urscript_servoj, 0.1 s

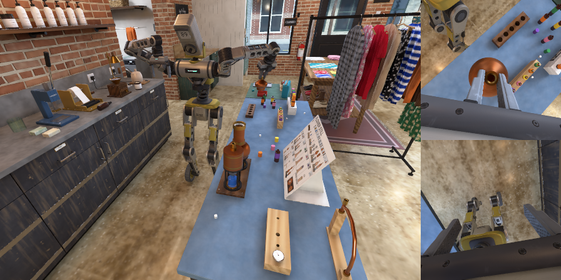R joints 133 41 -94 114 -50 99 -106, 313 -134 436, 0 0 -100, 0 -100 0, 110. L joints 116 13 72 108 34 93 91, 73 493 396, -37 -28 -88, -61 79 0, 22. Torso joints 452. Base. Camera 1502 640 751, -80 -30 -51, -33 94 -4
servoj([2.3278, 0.7176, -1.6491, 1.9841, -0.8778, 1.7217, -1.8423]) # right
rq_move(0) # right
servoj([2.0317, 0.2235, 1.2595, 1.8791, 0.5945, 1.6227, 1.5949]) # left
rq_move(204) # left
set_torso([0.452])
set_base([0.000, 0.000, 0.0000])

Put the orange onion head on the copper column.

servoj([2.3247, 0.7169, -1.6511, 1.9802, -0.8802, 1.7219, -1.8460]) # right
servoj([2.0291, 0.2206, 1.2606, 1.8769, 0.5941, 1.6258, 1.5983]) # left
rq_move(254) # left
set_base([0.024, 0.000, 0.0014])
